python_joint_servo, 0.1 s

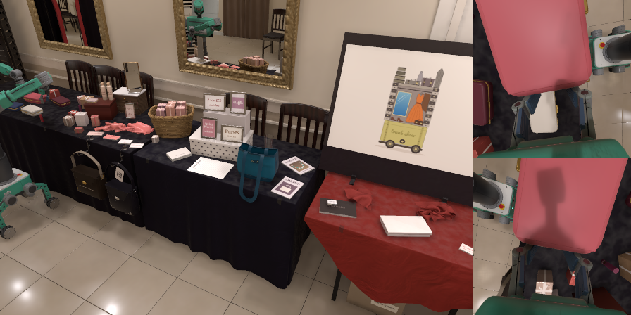R joints 114 32 64 102 -64 -59 146, 498 -119 202, -1 28 -96, 100 7 1, 44. L joints 120 25 56 105 119 51 -22, 484 87 202, 3 -27 -96, -100 -7 -1, 44. Torso joints 291. Base. Camera -1236 -2923 1345, 75 40 -52, 46 -89 -1
right.servo_j([1.985, 0.551, 1.110, 1.785, -1.116, -1.036, 2.549])
right.gripper.move(0.044)
left.servo_j([2.097, 0.441, 0.986, 1.833, 2.078, 0.893, -0.391])
left.gripper.move(0.044)
torso.move(0.291)
base.move(0.000, 0.000, 0.000)

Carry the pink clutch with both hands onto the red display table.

right.servo_j([2.063, 0.573, 1.123, 1.910, -1.102, -1.035, 2.666])
left.servo_j([2.164, 0.482, 1.012, 1.928, 2.105, 0.918, -0.368])
